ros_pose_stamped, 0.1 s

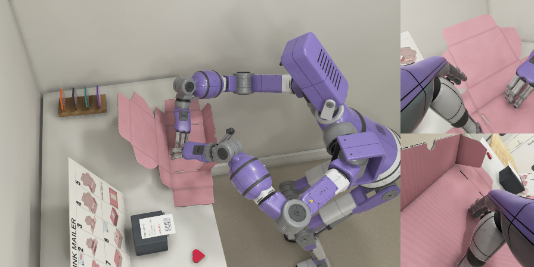R 629 -167 14, 22 1 -97, 3 100 2, 96, tips 14 -13 122, 21 107 123, 4 107 125, -12 107 122. L 618 24 146, 9 -39 -92, -94 28 -21, 96, tips 16 12 123, 21 -104 125, 4 -106 125, -12 -107 122. Base. Camera 770 1112 1559, -11 -64 -76, -99 16 1
right_pose: {position: {x: 0.6291, y: -0.1672, z: 0.0137}, orientation: {x: 0.016, y: 0.994, z: 0.006, w: 0.112}}
right_gripper: {position: 0.0960}
right_thumb: {thumb_x: 0.0141, thumb_y: -0.0132, thumb_z: 0.1215}
right_index: {index_x: 0.0215, index_y: 0.1069, index_z: 0.1235}
right_middle: {middle_x: 0.0037, middle_y: 0.1070, middle_z: 0.1249}
right_ring: {ring_x: -0.0124, ring_y: 0.1073, ring_z: 0.1220}
left_pose: {position: {x: 0.6177, y: 0.0239, z: 0.1462}, orientation: {x: 0.571, y: -0.795, z: 0.189, w: 0.077}}
left_gripper: {position: 0.0960}
left_thumb: {thumb_x: 0.0157, thumb_y: 0.0117, thumb_z: 0.1232}
left_index: {index_x: 0.0210, index_y: -0.1039, index_z: 0.1248}
left_middle: {middle_x: 0.0040, middle_y: -0.1061, middle_z: 0.1255}
left_ring: {ring_x: -0.0124, ring_y: -0.1067, ring_z: 0.1219}
base: {forward: 0.0000, left: 0.0000, turn_left: 0.000}

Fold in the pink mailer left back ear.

right_pose: {position: {x: 0.6289, y: -0.1670, z: 0.0026}, orientation: {x: 0.017, y: 0.994, z: 0.008, w: 0.105}}
right_gripper: {position: 0.0900}
right_thumb: {thumb_x: 0.0184, thumb_y: -0.0071, thumb_z: 0.1228}
right_index: {index_x: 0.0229, index_y: 0.1067, index_z: 0.1242}
right_middle: {middle_x: 0.0037, middle_y: 0.1002, middle_z: 0.1259}
right_ring: {ring_x: -0.0126, ring_y: 0.1067, ring_z: 0.1216}
left_pose: {position: {x: 0.6333, y: 0.0682, z: 0.1212}, orientation: {x: 0.583, y: -0.786, z: 0.154, w: 0.141}}
left_thumb: {thumb_x: 0.0154, thumb_y: 0.0125, thumb_z: 0.1233}
left_index: {index_x: 0.0210, index_y: -0.1059, index_z: 0.1246}
left_middle: {middle_x: 0.0040, middle_y: -0.1062, middle_z: 0.1255}
base: {forward: 0.0001, left: -0.0001, turn_left: 0.000}
